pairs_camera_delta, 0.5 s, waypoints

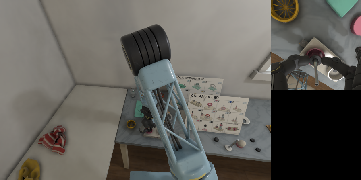R 104 302 945, 4 72 69, 85 -39 35, 27, tips 0 -27 157, 30 111 167, 0 23 159, -30 111 167. Base. Camera 1736, 0 -73 -68

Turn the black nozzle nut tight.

position x=+0 y=+3 z=+0 rotation rx=-0.2 ry=-0.2 rz=-0.1 grip=+4 thumb thumb_x=+0 thumb_y=-2 thumb_z=+0 index index_x=+0 index_y=+0 index_z=+0 middle middle_x=+0 middle_y=+2 middle_z=+0 ring ring_x=+0 ring_y=+0 ring_z=+0 | base forward=+0 left=+0 turn_left=+0.0
